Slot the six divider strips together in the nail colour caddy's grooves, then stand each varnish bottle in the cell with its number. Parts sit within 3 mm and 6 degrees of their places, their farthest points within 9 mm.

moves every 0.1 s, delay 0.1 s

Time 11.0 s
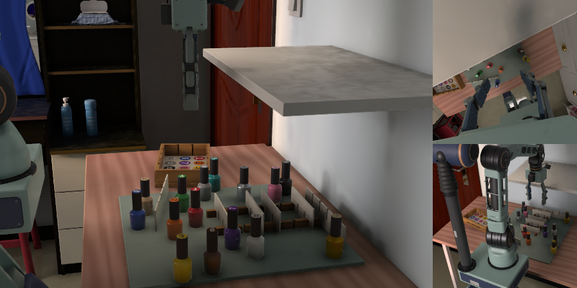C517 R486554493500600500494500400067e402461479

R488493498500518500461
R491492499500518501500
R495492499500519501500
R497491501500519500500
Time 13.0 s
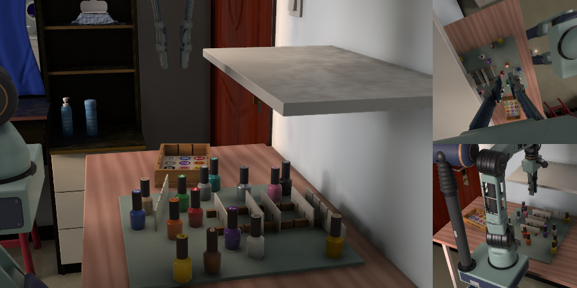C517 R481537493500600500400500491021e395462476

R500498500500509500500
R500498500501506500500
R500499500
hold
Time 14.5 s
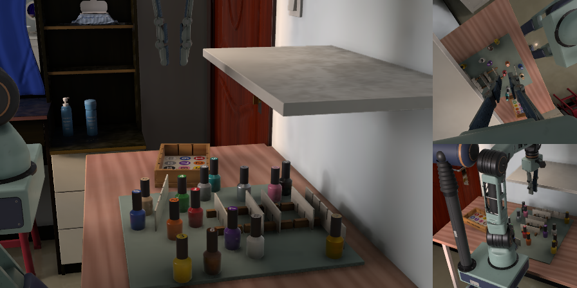C517 R480536494500600501400500504021e395462476

R500500501499500500500 B500518500
B500523500
B500527500
B500530500
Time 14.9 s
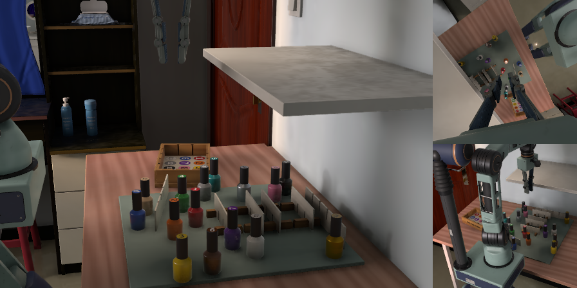C517 R479536502500600500400500504021e393462485

B500532500
B500534500
B500536500
B500536500
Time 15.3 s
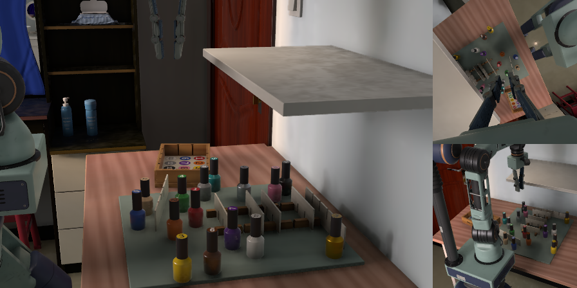C517 R476536517500600500400500504021e390462500

B500536500
B500535500
B500533500
B500531500
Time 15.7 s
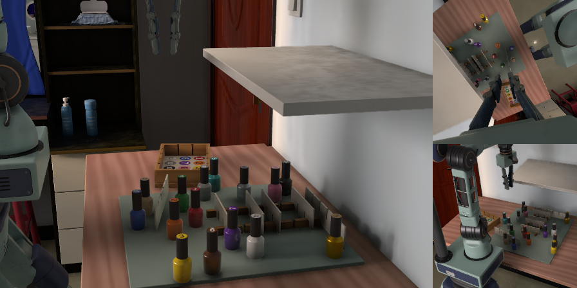C517 R472536532500600500400500504021e387462515

B500528500
B500525500
B500520500
B500516500
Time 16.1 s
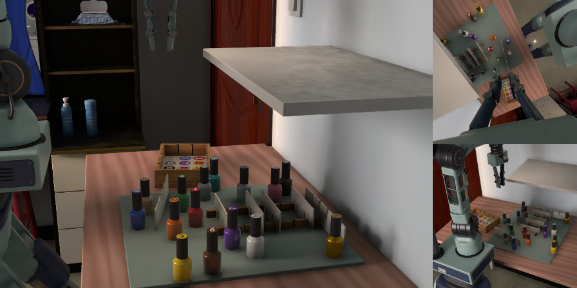C517 R469536544500600499400500504021e384462526

B500511500
B500506500
hold
hold
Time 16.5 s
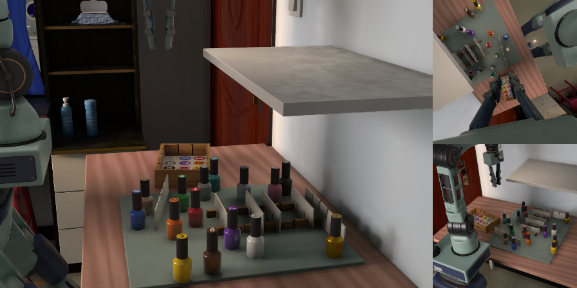C517 R469536547500600500400500504021e384462529

hold
hold
hold
R500502500
R500506500e500506500
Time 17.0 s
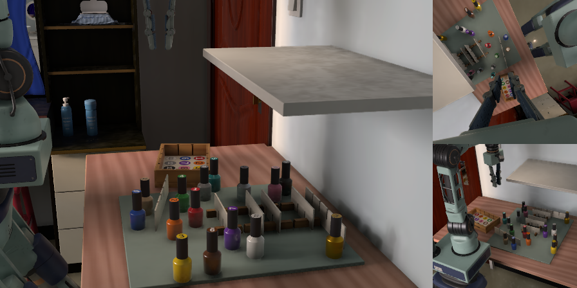C517 R469536547500600500400500504021e384462529

R500511500e500512500
R500515500e500517500
R500518500e500519500
R500522500e500520500
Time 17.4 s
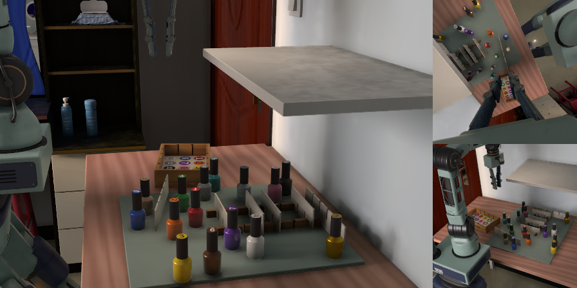C517 R469543547500600500400500504021e384468529

R500526500e500521500
R500525500e500521500
R500522500e500521500
R500521500e500521500
